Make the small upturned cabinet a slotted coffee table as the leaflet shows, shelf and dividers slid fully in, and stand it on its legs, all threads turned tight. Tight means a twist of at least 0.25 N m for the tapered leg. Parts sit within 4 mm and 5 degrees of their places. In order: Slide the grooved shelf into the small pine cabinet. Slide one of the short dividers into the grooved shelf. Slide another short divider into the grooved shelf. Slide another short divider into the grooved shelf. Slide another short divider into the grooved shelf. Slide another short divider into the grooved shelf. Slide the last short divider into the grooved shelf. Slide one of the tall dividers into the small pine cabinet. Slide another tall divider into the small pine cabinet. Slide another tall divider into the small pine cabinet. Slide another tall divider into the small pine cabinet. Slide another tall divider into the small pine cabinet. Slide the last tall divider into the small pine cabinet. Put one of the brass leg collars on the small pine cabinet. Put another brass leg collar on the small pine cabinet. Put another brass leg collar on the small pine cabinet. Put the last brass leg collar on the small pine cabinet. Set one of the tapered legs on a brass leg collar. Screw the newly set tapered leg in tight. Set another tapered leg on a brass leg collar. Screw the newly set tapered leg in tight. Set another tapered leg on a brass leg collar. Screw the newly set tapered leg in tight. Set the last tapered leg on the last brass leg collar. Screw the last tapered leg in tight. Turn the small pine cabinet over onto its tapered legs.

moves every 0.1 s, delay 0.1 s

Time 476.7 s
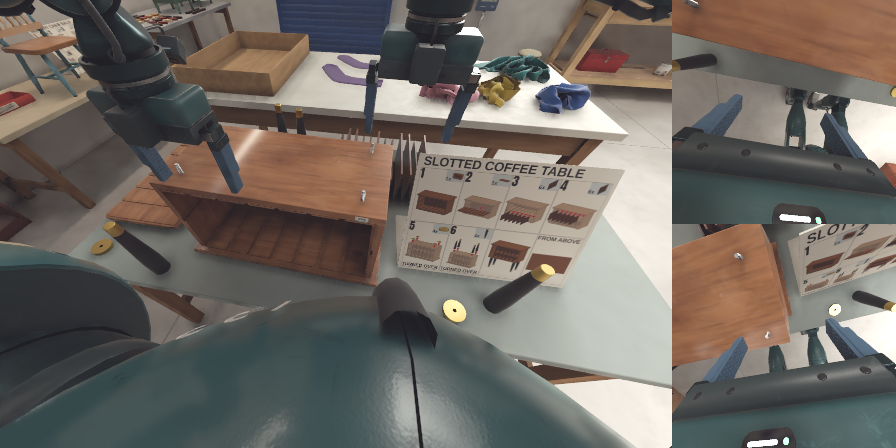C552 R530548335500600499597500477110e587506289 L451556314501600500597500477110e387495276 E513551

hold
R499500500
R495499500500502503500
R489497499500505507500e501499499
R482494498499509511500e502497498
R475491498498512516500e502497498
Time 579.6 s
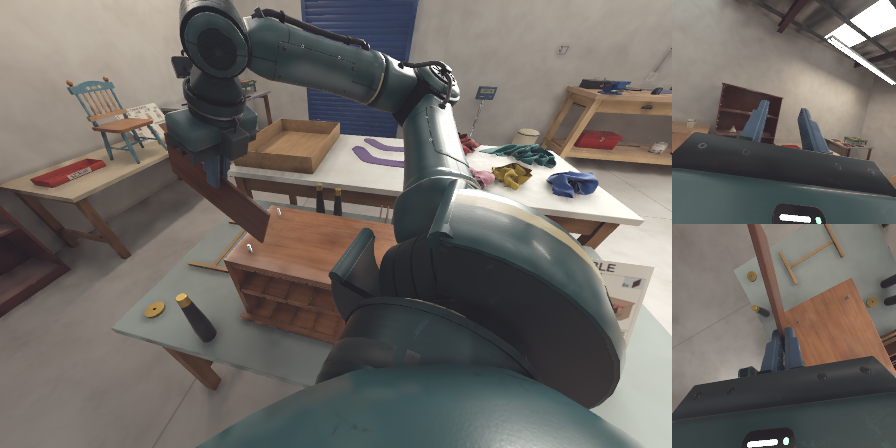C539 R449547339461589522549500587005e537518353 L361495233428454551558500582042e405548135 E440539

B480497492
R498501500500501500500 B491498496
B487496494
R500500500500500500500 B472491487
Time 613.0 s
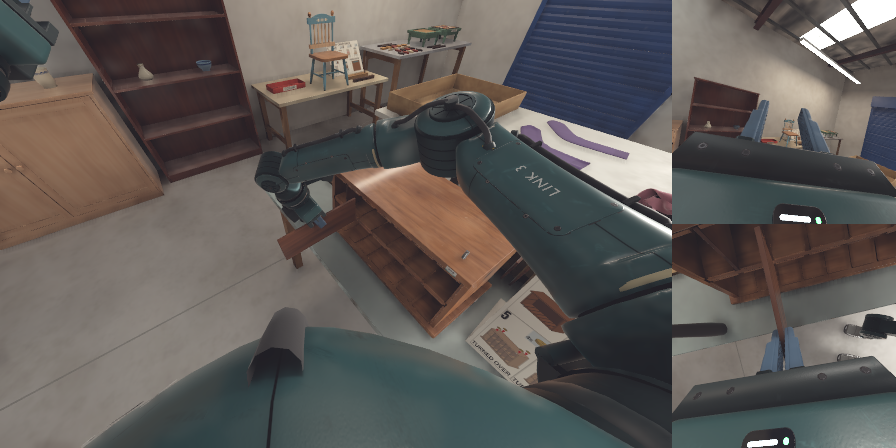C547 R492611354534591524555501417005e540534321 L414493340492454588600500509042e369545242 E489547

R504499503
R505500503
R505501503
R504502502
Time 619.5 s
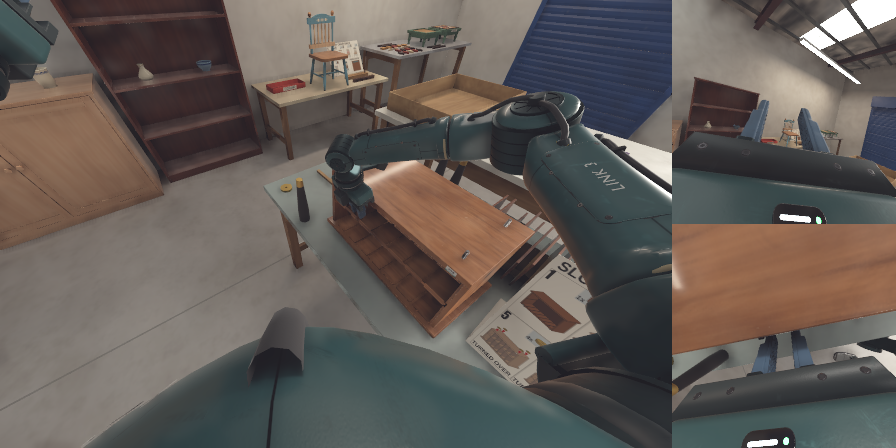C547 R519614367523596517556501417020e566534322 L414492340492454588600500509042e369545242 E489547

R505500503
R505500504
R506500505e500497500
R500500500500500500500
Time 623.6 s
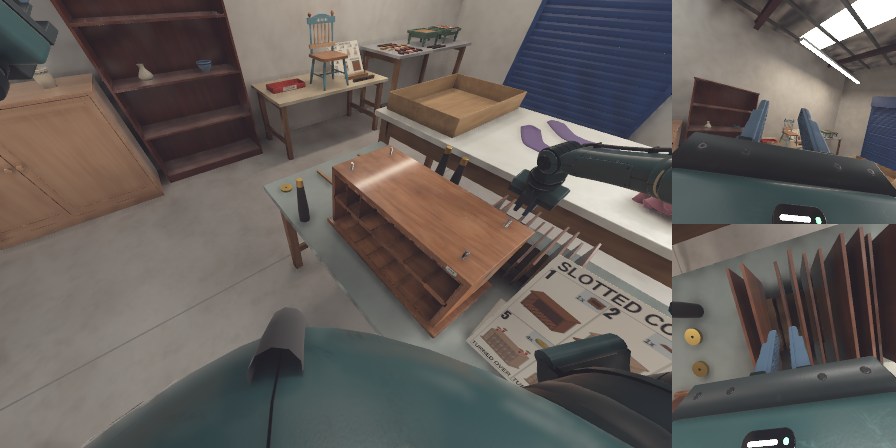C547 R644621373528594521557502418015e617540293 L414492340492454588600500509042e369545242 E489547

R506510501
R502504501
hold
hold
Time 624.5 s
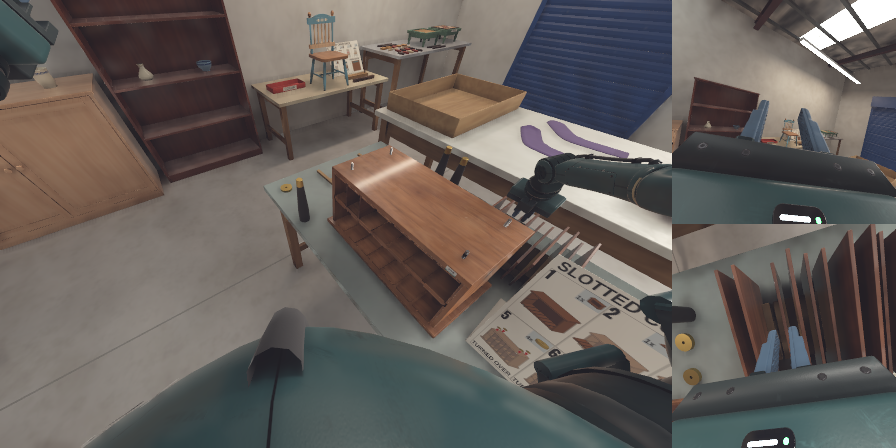C547 R645627374528594521558501419015e615545296 L414492340492454588600500509042e369545242 E489547

R500525500
R499524501
R499520500
R500516500e491508506
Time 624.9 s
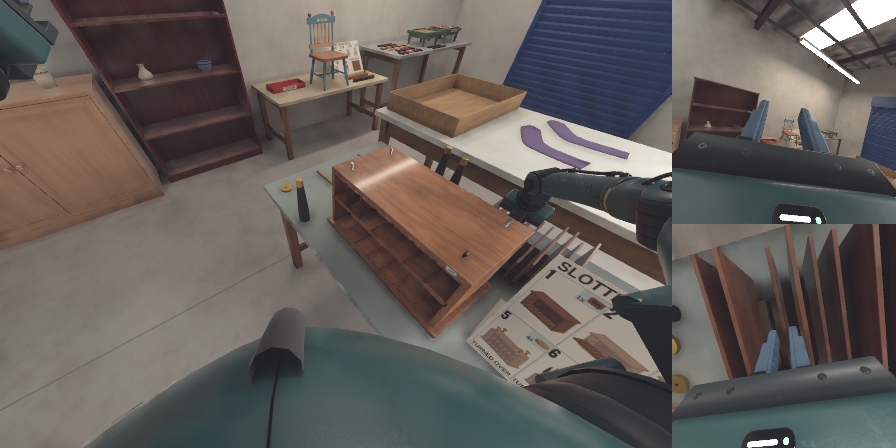C547 R645638374528594521558501419015e611551299 L414492340492454588600500509042e369545242 E489547

R500513500
R500510501
R500506500
R500502500
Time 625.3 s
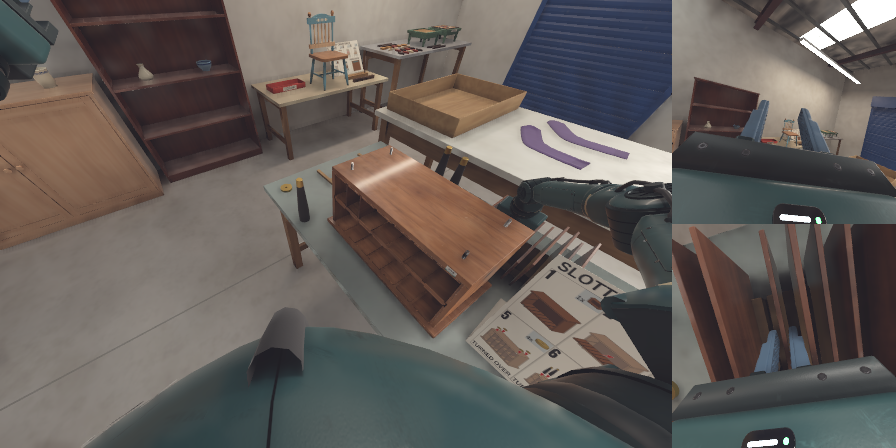C547 R645643374528594521558501419015e608554301 L414492340492454588600500509042e369545242 E489547

hold
R500500500500500500485
hold
hold
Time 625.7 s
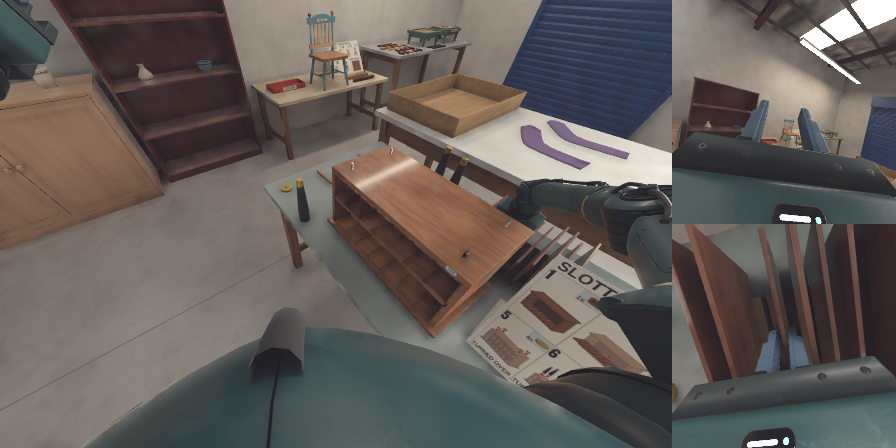C547 R645643374528594521558501419006e608554301 L414492340492454588600500509042e369545242 E489547

hold
hold
hold
R500490501
R500479501
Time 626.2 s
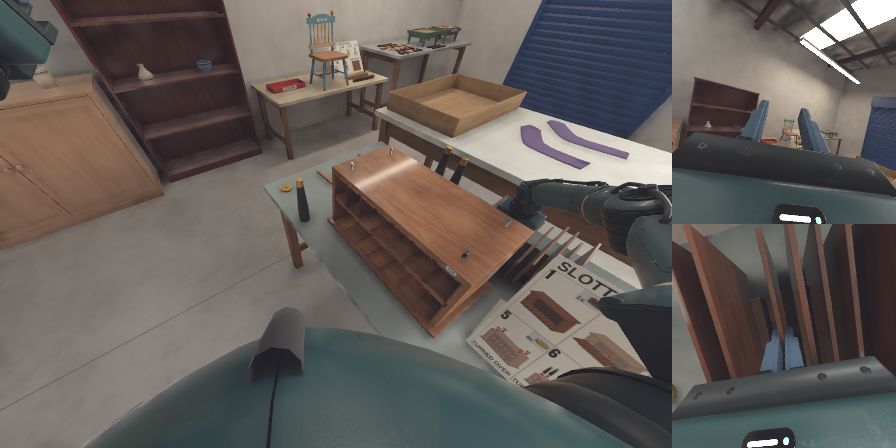C547 R645643374528594520558500418005e608553301 L414492340492454588600500509042e369545242 E489547

R500470500
R500466500
R501459499
R501452499
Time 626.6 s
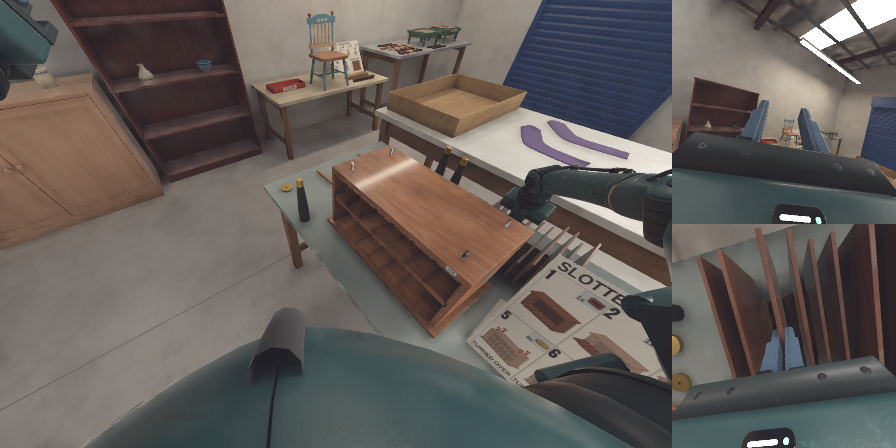C547 R645630374528594521558501419005e615543296 L414492340492454588600500509042e369545242 E489547

R500449499
R500453500e509480489 Le500499500
R501464500e505485494
R501477500
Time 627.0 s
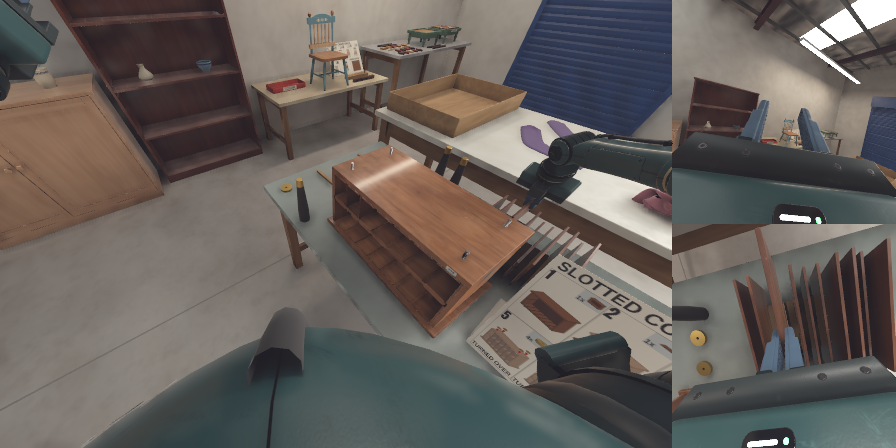C547 R645609374527594521558501419005e619535291 L414493340492454588600500509042e369545242 E489547

R500488500
hold
R500499500
hold
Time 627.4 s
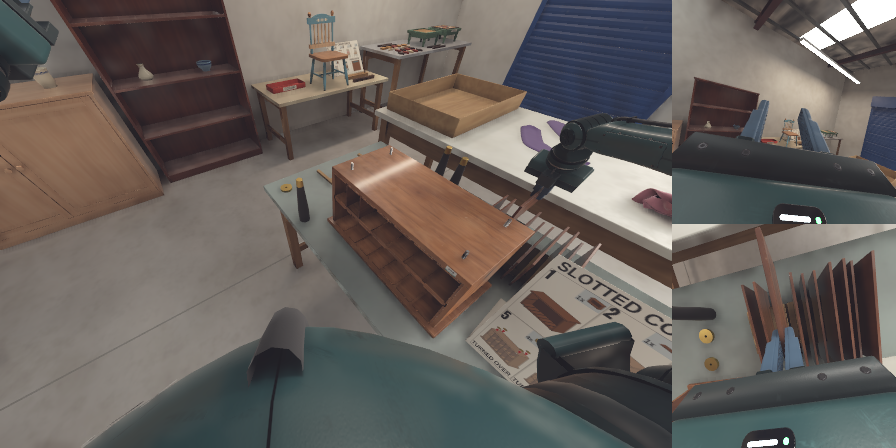C547 R645604374528594521558501419005e620534290 L414493340492454588600500509042e369544242 E489547

hold
R495489499
R489477497
R483465496
R479458494
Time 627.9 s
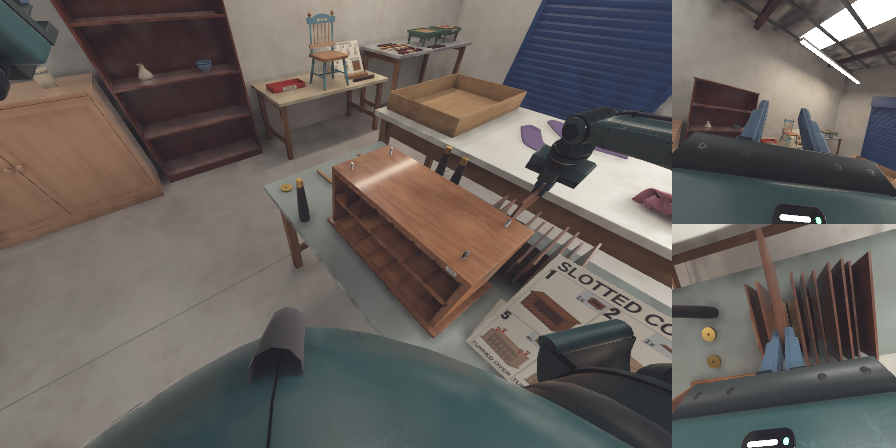C547 R642598373528594521558501419005e622532287 L414492340492454588600500509042e369544242 E489547

R474456494500500499500
R469458492500501499500e503488492
R462467491e501488495
R455478489500500499500
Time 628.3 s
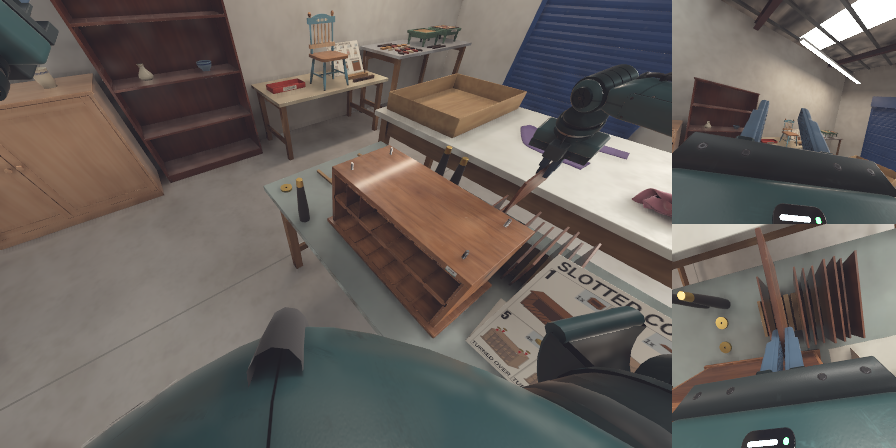C547 R629580370528593522558501418005e623527284 L414492340492454588600500509042e369545242 E489547

R450490488500500499500
R448496488
R448499488500501500500
R447501488e491492512
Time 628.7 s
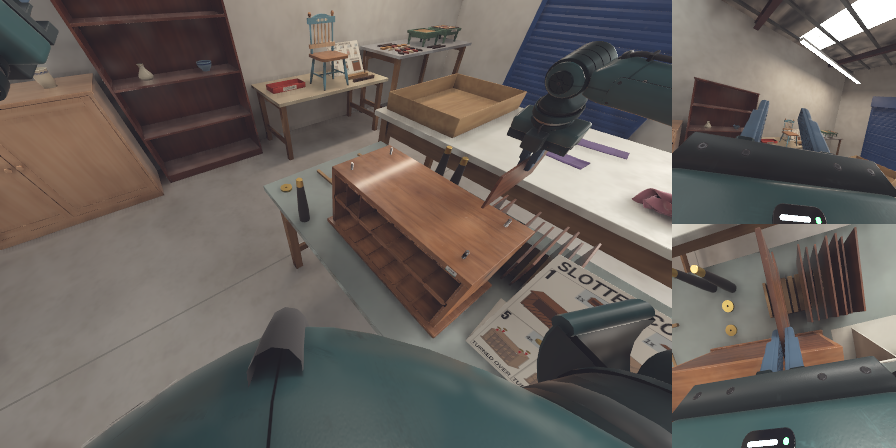C547 R608575365529593522557501418005e622525285 L414492340492454588600500509042e369544242 E489547

R447501488500500499500e489490514
R448500487e486490517
R447500488500500500500e483489519
R448500488500500500500
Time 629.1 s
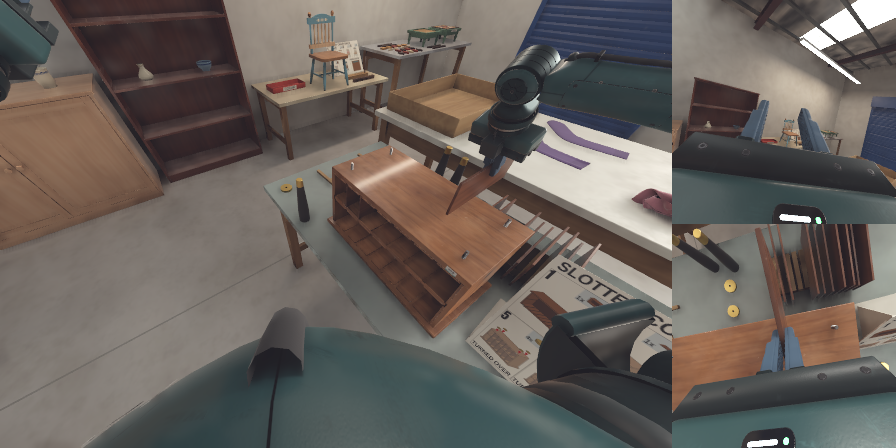C547 R585575359531593522557501418005e616521292 L414493340492454588600500509042e369545242 E489547

R448500488500500499500
R448501488
R448500488501501500500e471489523
R448500488e467488523
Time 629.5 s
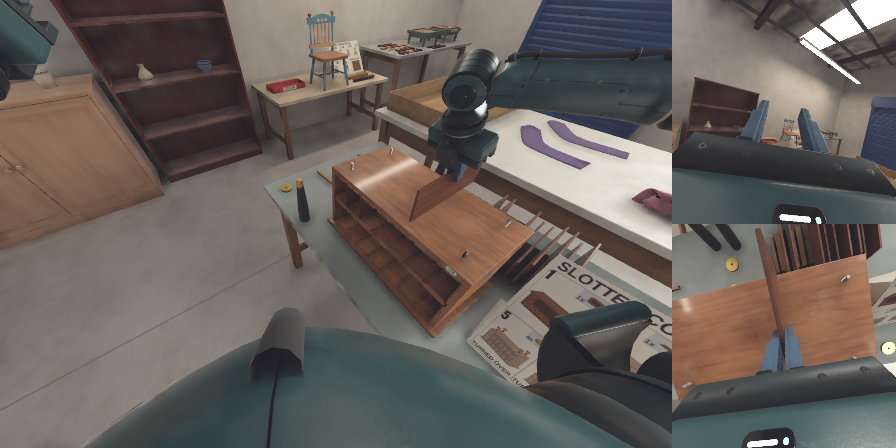C547 R562575354532592522557500418005e605517302 L414492340492454588600500509042e369544242 E489547

R448500488500500499500e464490523
R448500487500500499500e461492522
R448500488e459494520
R448500488e457494517
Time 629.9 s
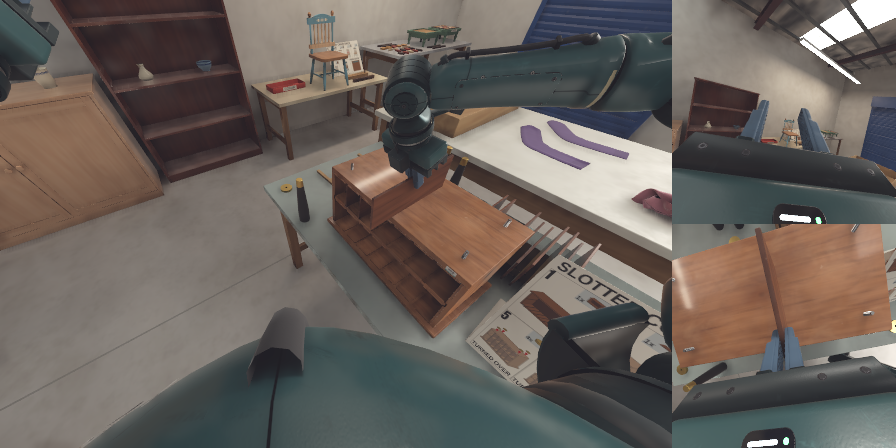C547 R539575349533592523556500417005e588513312 L414493340492454588600500509042e369545242 E489547

R448500488500500500500
R448500488501500499500
R448502488
R450507488
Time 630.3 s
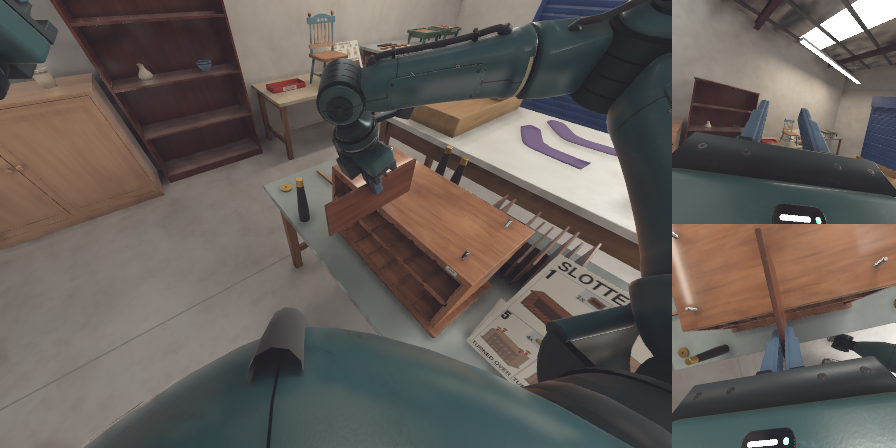C547 R516575343534591523556500417005e567512318 L414492340492454588600500509042e369544242 E489547

R458521491e458509506
R469536493501500500500e466517506
R484546497e478523506
R495551499e488525505
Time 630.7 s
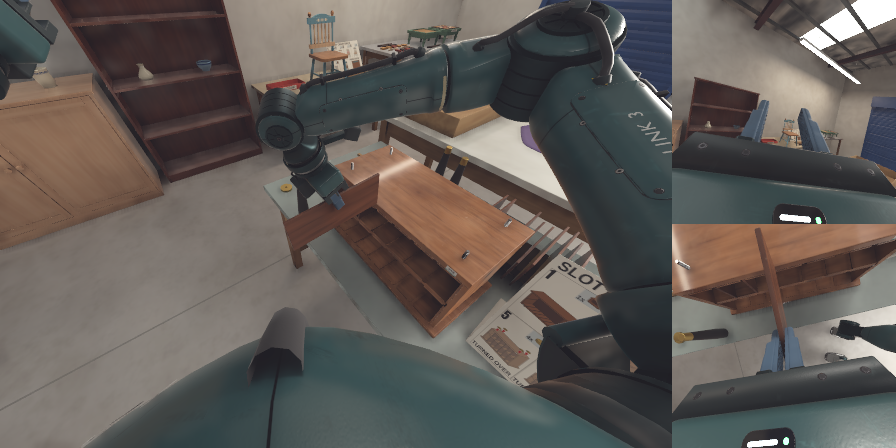C547 R500587340535591523555500417005e552519320 L414493340492454588600500509042e369545242 E489547

R500551500
R500547500
R500536500
R500524500
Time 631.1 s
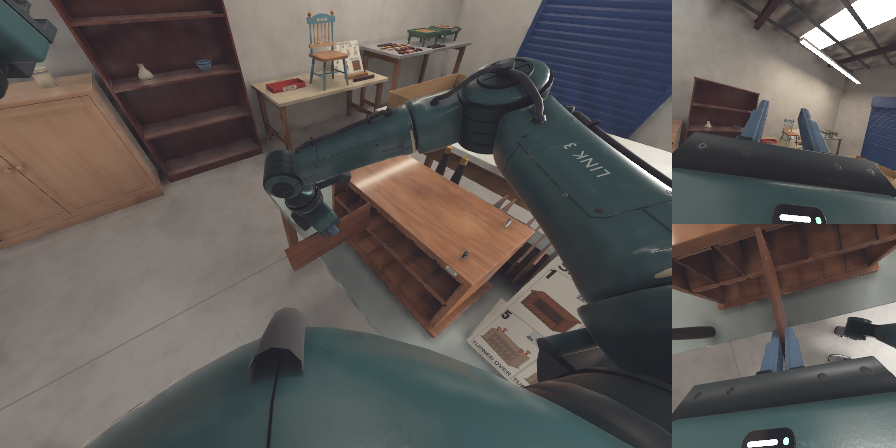C547 R500608339535591523555500417005e549530322 L414492340492454588600500509042e369544242 E489547

R500512501
hold
R500501500
hold
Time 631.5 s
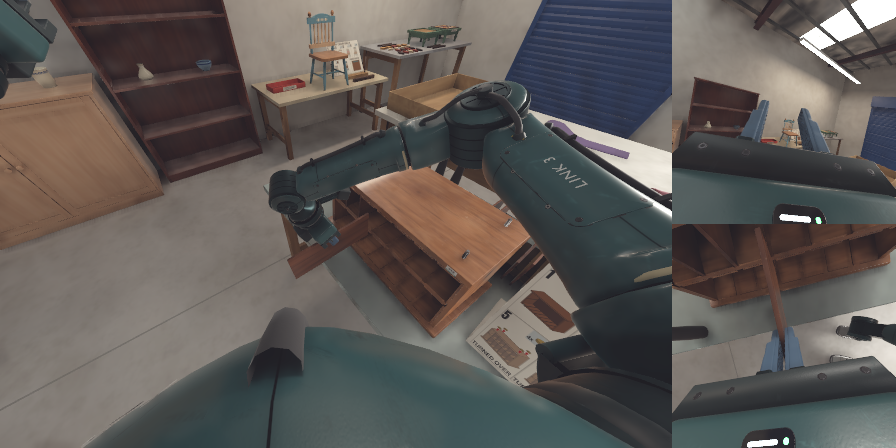C547 R500613340534591523555500417005e549532322 L414492340492454588600500509042e369544242 E489547

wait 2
R501499500
R503498501
R505498502
R505498503
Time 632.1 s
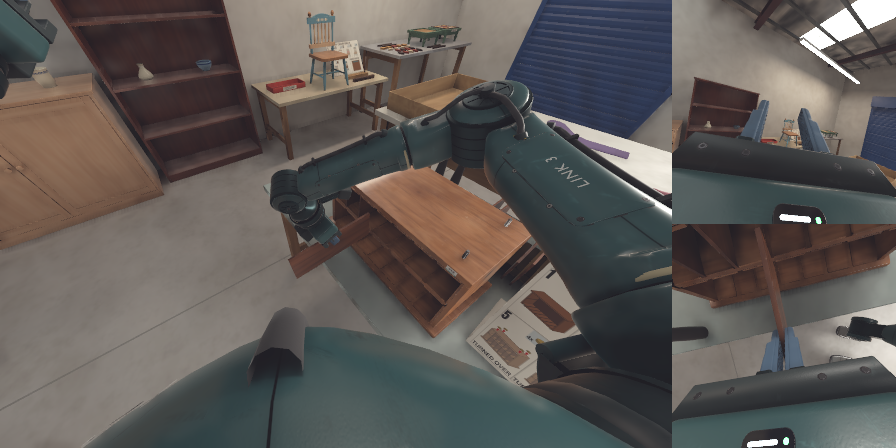C547 R501612340534591523556500417005e550531322 L414492340492454588600500509042e369544242 E489547

R504498503
R504498502
R504498502
R505499503
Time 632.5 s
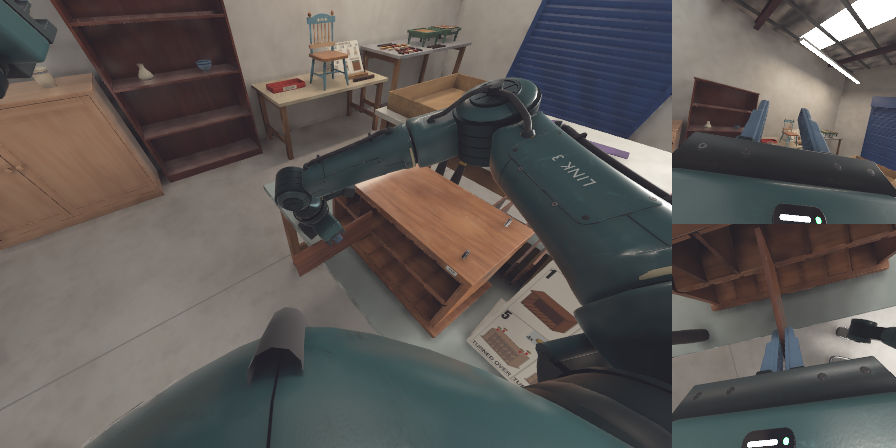C547 R503611341534591523556500417005e552531322 L414492340492454588600500509042e369544242 E489547

R504501503
R504502503
R504503502
R504502502
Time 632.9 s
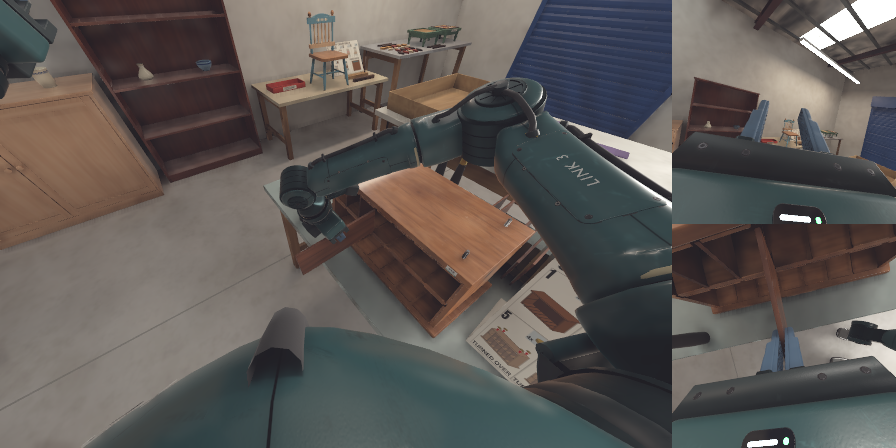C547 R504612342534591524555501417005e553531322 L414492340492454588600500509042e369544242 E489547

R503501502499500501500
R504500503
R505500503e505497500
R505500503499500501500e505497500
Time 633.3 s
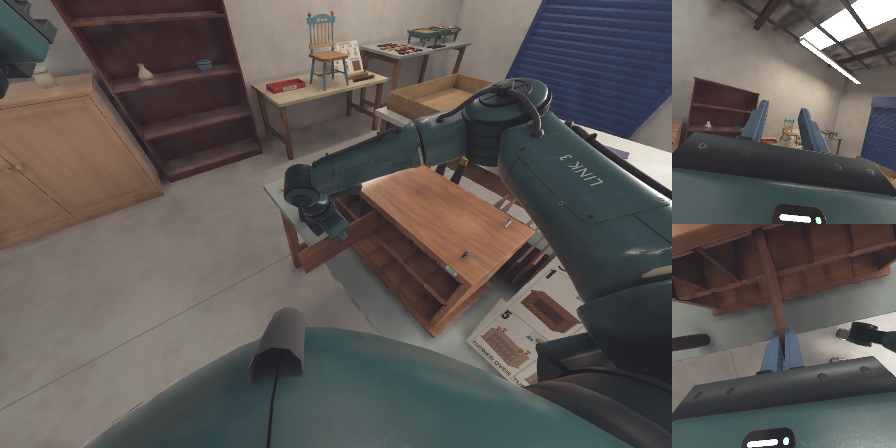C547 R506612344534591523556500417005e555531322 L414492340492454588600500509042e369544242 E489547

R504500503499500502500e507498500
R504499503
R505499503498500502500
R504499503
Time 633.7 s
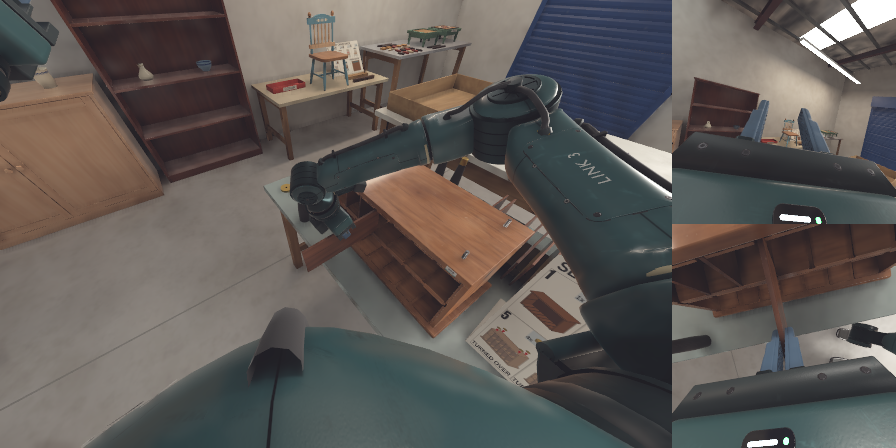C547 R508611345532592522556500417005e558530322 L414493340492454588600500509042e369545242 E489547

R504500502
R504500503499500502500
R504499502
R502500501
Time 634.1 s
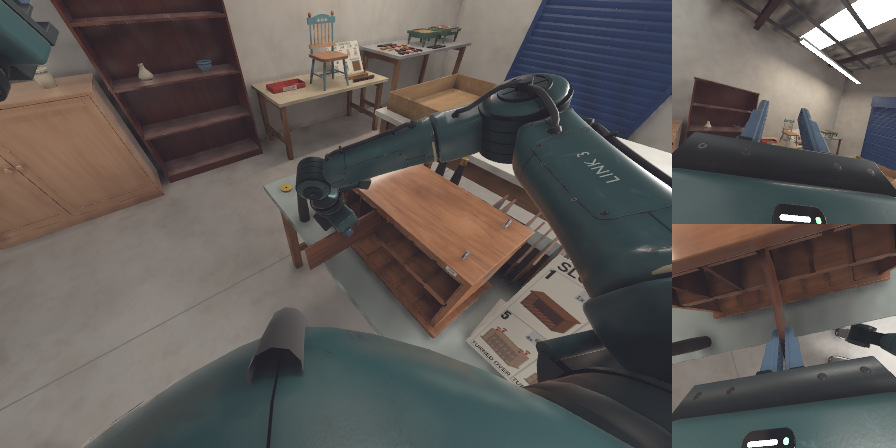C547 R509611346531593521556500417005e560530322 L414493340492454588600500509042e369545242 E489547

hold
hold
R505500504499501501500
R511499507498501502500
R514499509498501503500
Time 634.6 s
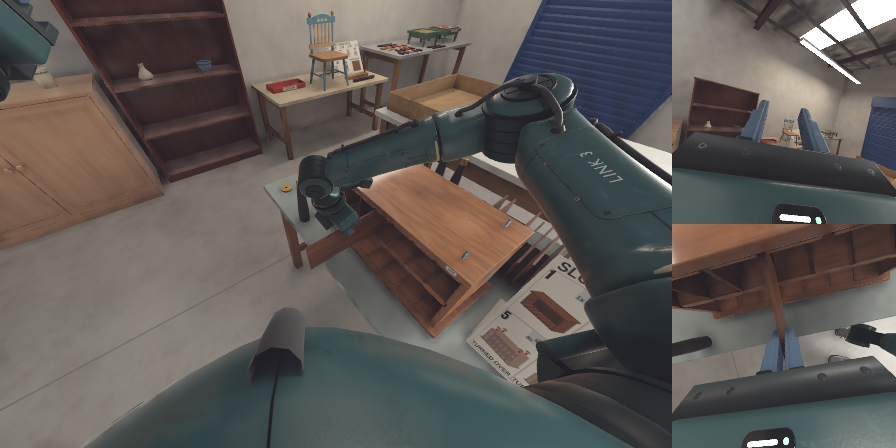C547 R511611347530593521556500417005e563530322 L414493340492454588600500509042e369545242 E489547

R515500510
R519501512499501501500
R522501514499501501500
R521501513
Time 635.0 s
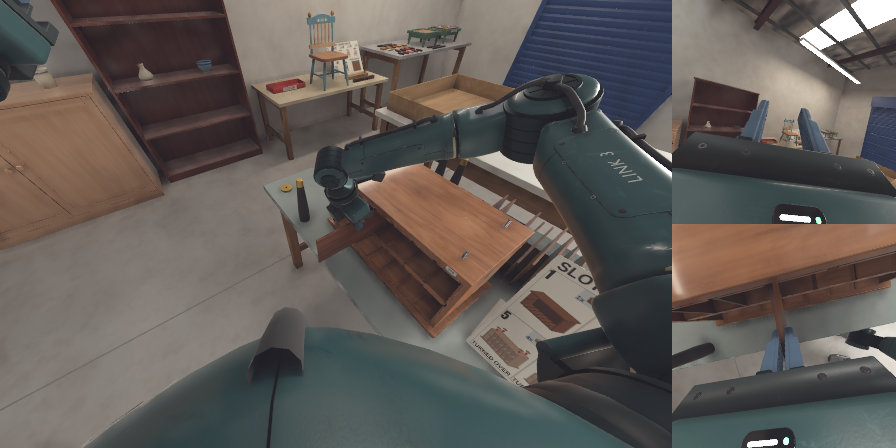C547 R518610352528594519556500417005e570530321 L414493340492454588600500509042e369545242 E489547

R517502510e510498498
R510502506
R504502502500500500515
R502502500
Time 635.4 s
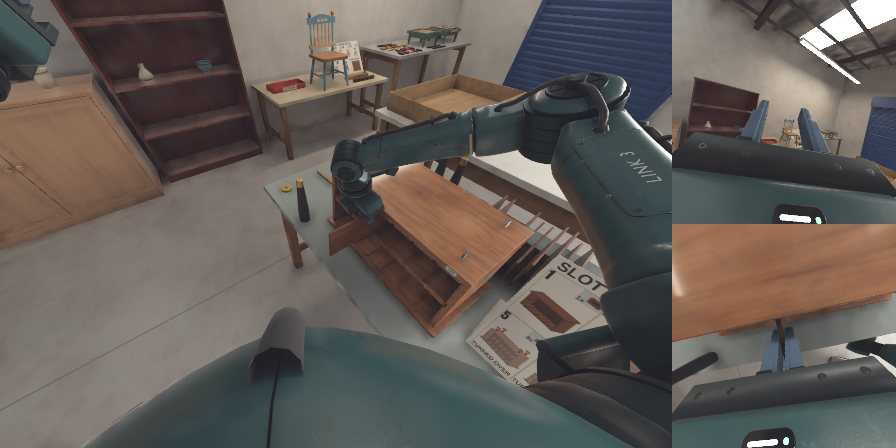C547 R523610355527594519555501417006e573529321 L414493340492454588600500509042e369545242 E489547

hold
hold
R498500499
R490501494
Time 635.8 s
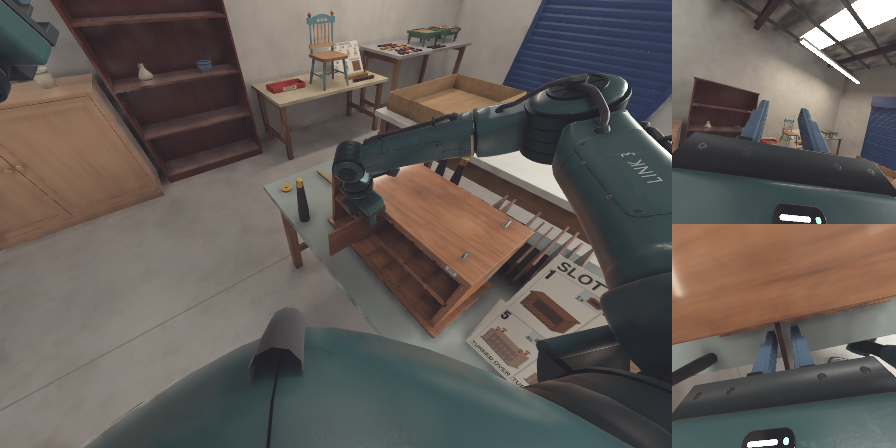C547 R524611355527594519555501417020e573529321 L414493340492454588600500509042e369545242 E489547

R481502487499500500500
R470503480499500501500
R462503476e471504504
R457504473499500502500e467503503
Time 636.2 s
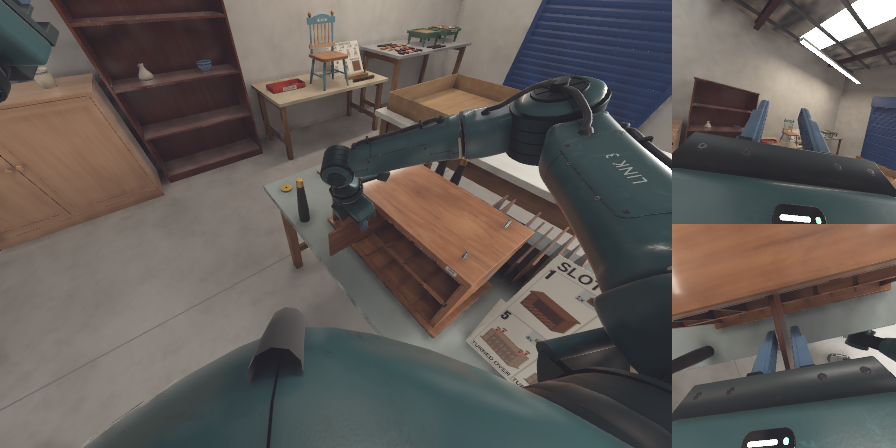C547 R514612349527595518555500417020e564531322 L414493340492454588600500509042e369545242 E489547

R457504472e466505502
R461504474499500502500e469504500
R469504478e474504499
R487505482
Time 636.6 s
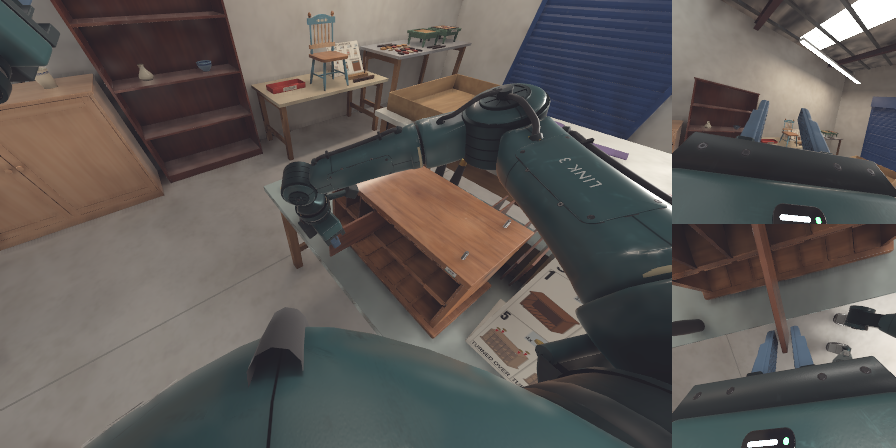C547 R496613337524596517555501417020e550532322 L414492340492454588600500509042e369544242 E489547

R504505488499500501500
R517504499
R523502511
R525501516
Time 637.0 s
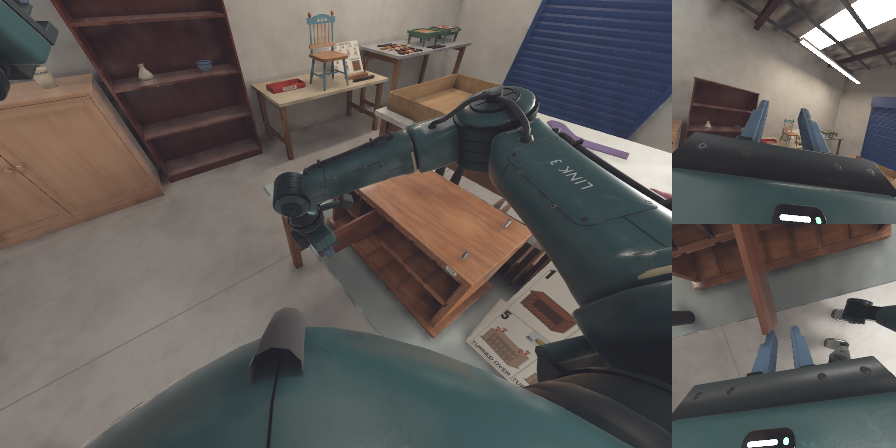C547 R499615334524596516555500417020e556533323 L414492340492454588600500509042e369544242 E489547

R525500516
R525500516
R525500517e520496498
R525500517e520494497
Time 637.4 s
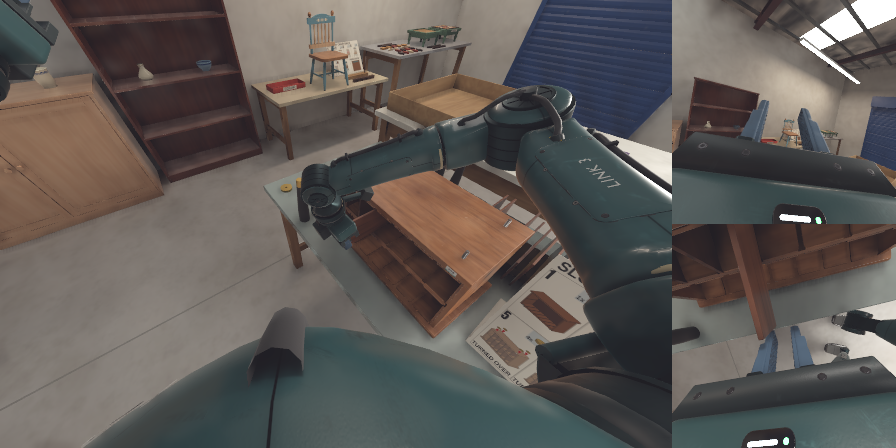C547 R510615341523596516555500417020e566532322 L414493340492454588600500509042e369545242 E489547

R524500516
R524500516
R524500516
R522500514
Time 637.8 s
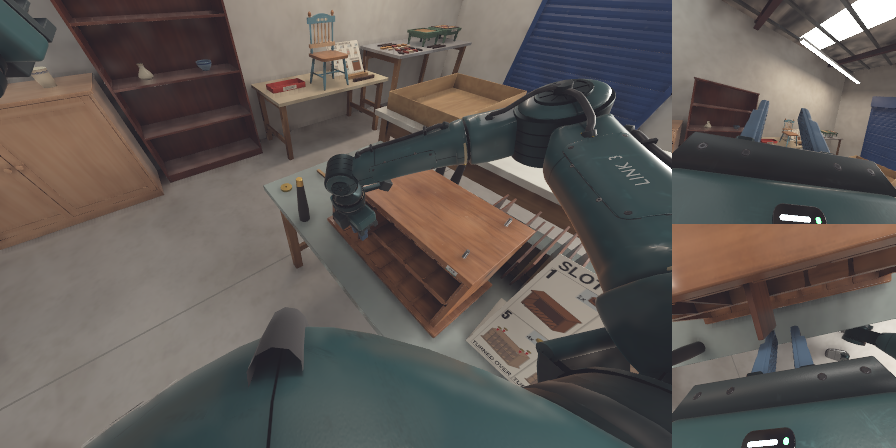C547 R520614349523596516555500417020e574531321 L414492340492454588600500509042e369544242 E489547

R517500511
R510500506
R503500502
hold
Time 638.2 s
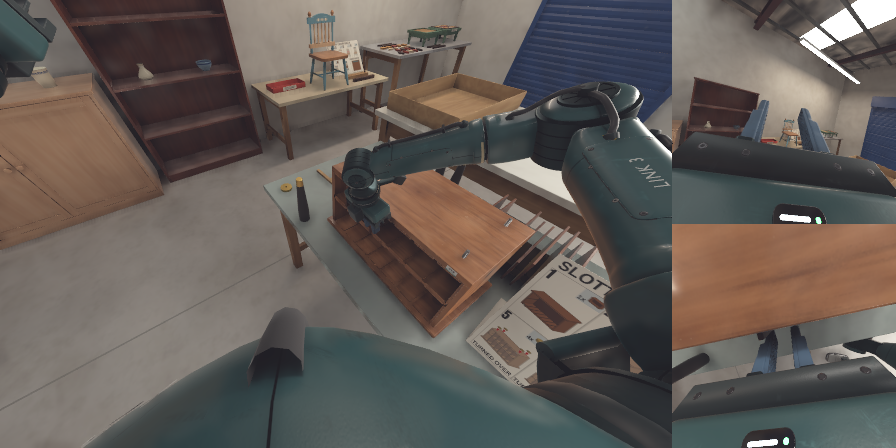C547 R526614352523596516555500417020e577531320 L414492340492454588600500509042e369544242 E489547

hold
R500500500
R502500501
R504500503
R505500503
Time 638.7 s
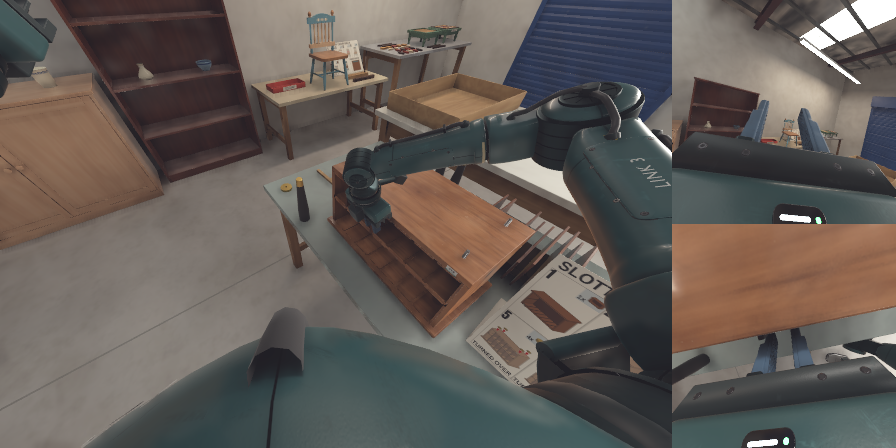C547 R527614353524596516555500417020e578531320 L414492340492454588600500509042e369544242 E489547

R505500503
R505500503
R505500503
R506500504
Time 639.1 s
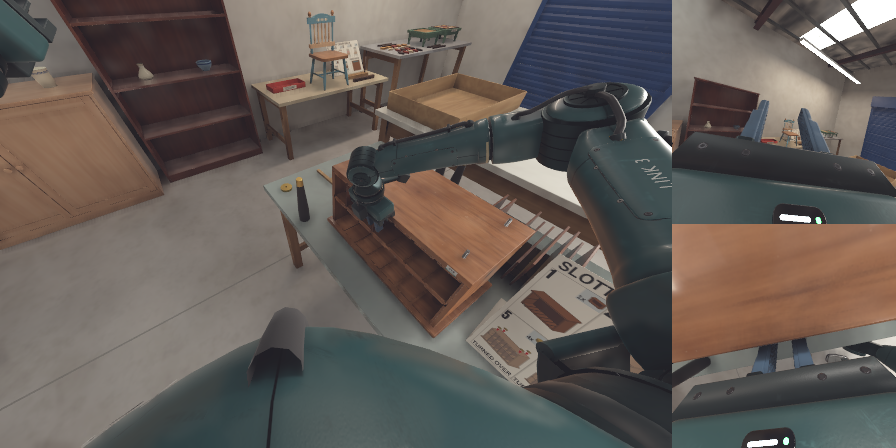C547 R529614354523596516556500417020e579531319 L414492340492454588600500509042e369544242 E489547

R500500500500500500500
hold
hold
hold
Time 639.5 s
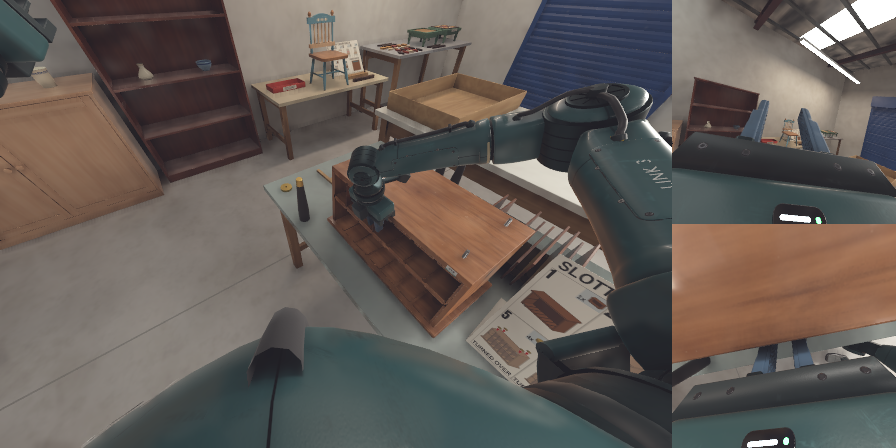C547 R528614354523596516556500417020e579531319 L414492340492454588600500509042e369544242 E489547

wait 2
R492498495
R484494490500501499495
R482481488
R486467491
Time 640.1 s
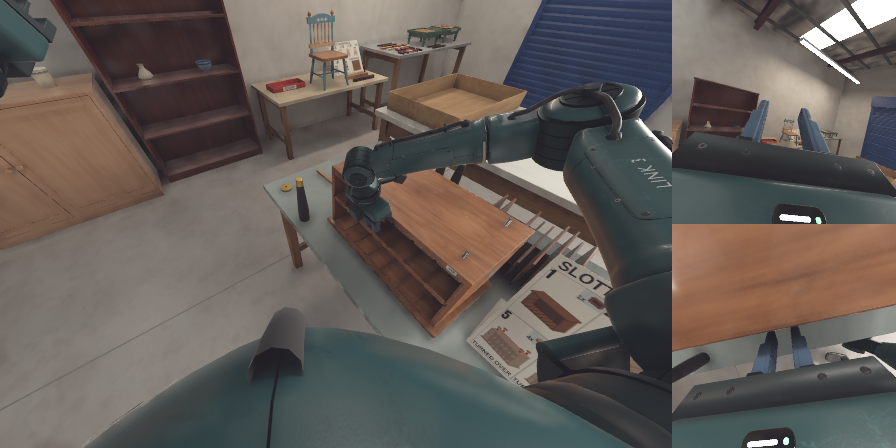C547 R524612351524596515555500417016e576530320 L414492340492454588600500509042e369544242 E489547

R492457494e500477497
R498452498e505473494
R507453500500500500500
R516456501
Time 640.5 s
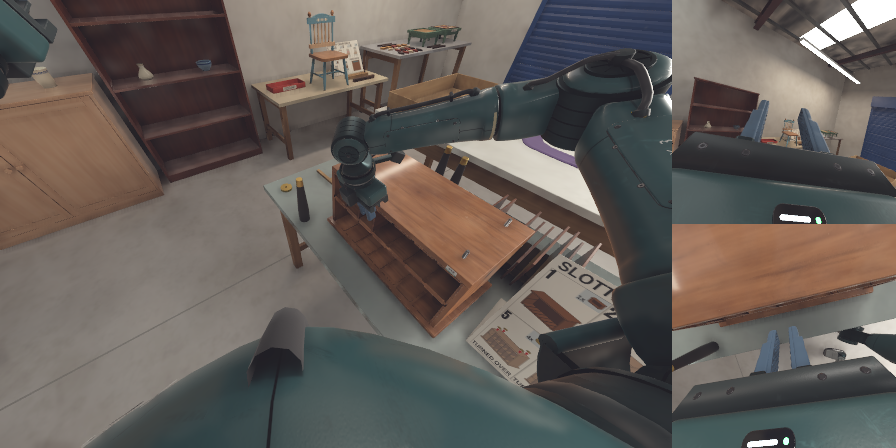C547 R522593349523596516555500417015e578520318 L414492340492454588600500509042e369544242 E489547

R530468503500500499500
R540481504
R545492504501500499500e535497483
R543497503501500499500e531499483
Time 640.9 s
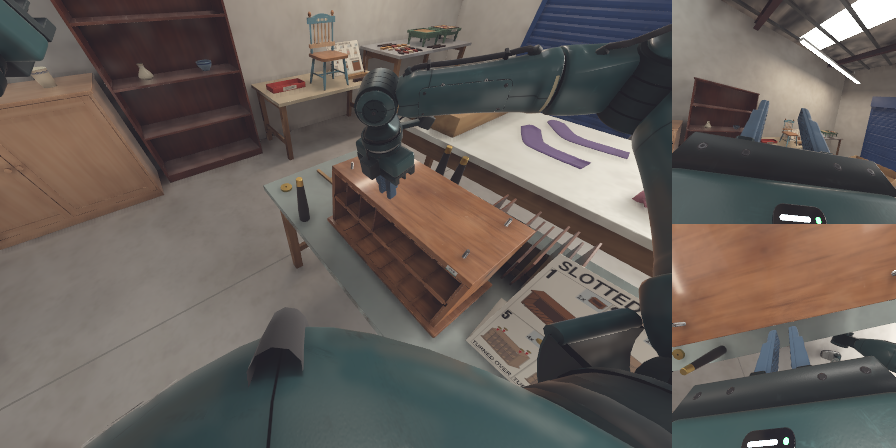C547 R536581350524596517555501417015e592516311 L414492340492454588600500509042e369544242 E489547

R533499502500499499500
R522500502
R511500502500500499500
hold
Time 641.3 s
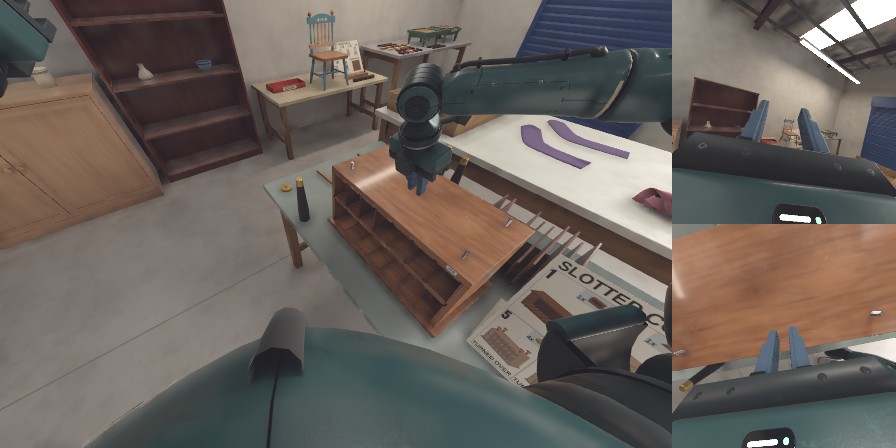C547 R548581351525595517556500417015e600517306 L414492340492454588600500509042e369544242 E489547

hold
hold
B496498502
B486493508
